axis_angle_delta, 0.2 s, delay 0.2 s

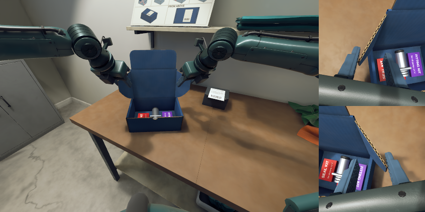R 551 -189 181, 60 18 -78, 28 -96 0, 47. L 573 68 185, 55 -25 -80, -41 -91 0, 42. Base. Head -9 36. Camera 115 -13 392, 80 -12 -59, -15 -99 0

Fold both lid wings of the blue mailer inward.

right position: -0.3 3.7 0.4; rotation: -0.04 0.27 -0.96 16.5; gripper: 3.8
left position: 0.3 -2.4 -0.5; rotation: 0.03 0.08 1.00 14.5; gripper: 3.2
base: 0.0 0.0 0.0
